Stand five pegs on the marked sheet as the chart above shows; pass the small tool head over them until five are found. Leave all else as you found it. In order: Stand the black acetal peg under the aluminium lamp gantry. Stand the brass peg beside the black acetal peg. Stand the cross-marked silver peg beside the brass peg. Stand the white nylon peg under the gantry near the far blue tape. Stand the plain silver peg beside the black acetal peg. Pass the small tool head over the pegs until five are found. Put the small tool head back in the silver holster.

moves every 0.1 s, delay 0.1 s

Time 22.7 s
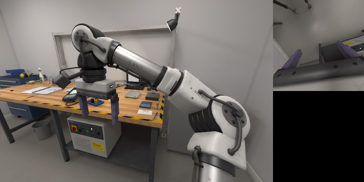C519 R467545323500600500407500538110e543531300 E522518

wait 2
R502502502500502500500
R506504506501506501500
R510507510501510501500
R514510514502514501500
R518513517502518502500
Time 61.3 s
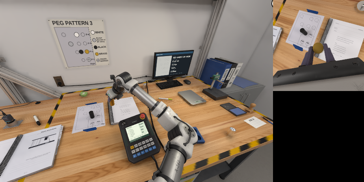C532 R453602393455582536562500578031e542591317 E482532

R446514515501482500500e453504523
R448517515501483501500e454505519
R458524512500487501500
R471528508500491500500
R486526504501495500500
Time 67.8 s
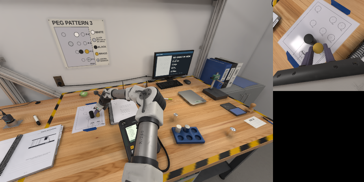C532 R422635401446582518532500595031e512557328 E482532

hold
hold
R501500500500500500515
R501500500500500500510
hold
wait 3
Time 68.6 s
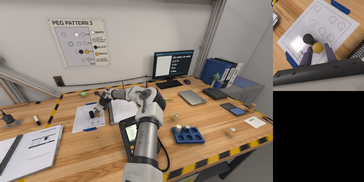C532 R422636402446582518532500595041e511558328 E482532

hold
hold
R500491500
R501480500
R505467500500501500500
R513460498500503500524
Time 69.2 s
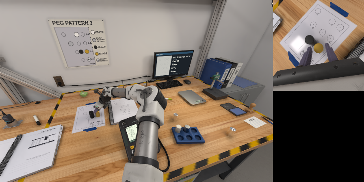C532 R423632401446582518532500595041e512556327 E482532

R528461496500507500500e526474484
R543469494500512500500e541481479
R553478492500514500500e548488476
R556485491500515500500e550494473
R557487491500515500500e548498472
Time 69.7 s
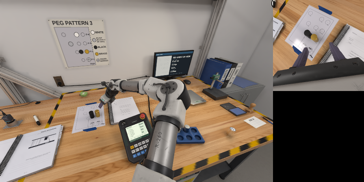C532 R442615398450582528548500588065e527545318 E482532

R557488492500515500500e546502471
R558488492499515500500e544505469
R558488491499516500500e542510468
R558488491500516500500e541515467
R558488491500515500500e537516467
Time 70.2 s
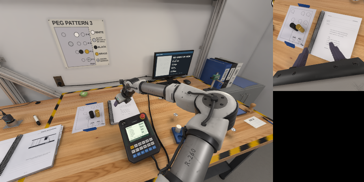C532 R472609393459582540571500571065e551546302 E482532

R558489491500515500500e530507466
R558489491500515500500e526504465
R558488491500516499500e523504466
R559490491500516500500
R559492490500515500500
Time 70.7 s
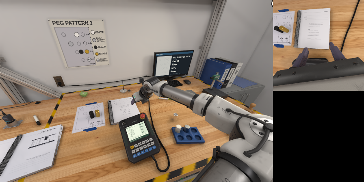C532 R502603388472582550588500548065e567551284 E482532

R559495490500515500500
R559499490499515500500
R559503490499515500500
R560506490500515499500
R559507490500515499500
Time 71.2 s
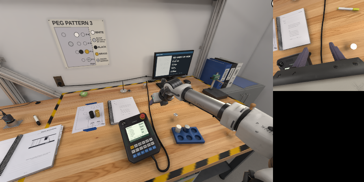C532 R530602383485582555597501526065e574549267 E482532

R559507489500516500500
R560507489500516500500
R560507489500516500500
R560507489500516500500
R560508489499516500500
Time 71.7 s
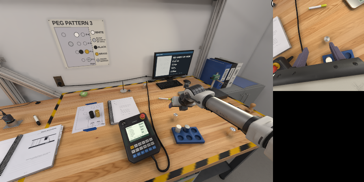C532 R564605376502582557600500495065e576549254 E482532

R560508489499516499500
R560508489500516499500
R559507489500516500500
R559507488500516500500
R560507488500517500500
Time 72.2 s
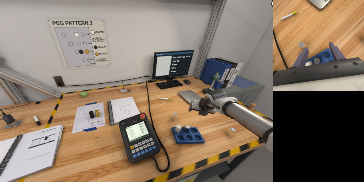C532 R595609370518582554595500467065e578551249 E482532

R560508488500516499500
R559508488500516499500
R559508487500516500500
R560508488500516500500
R560509488499516500500
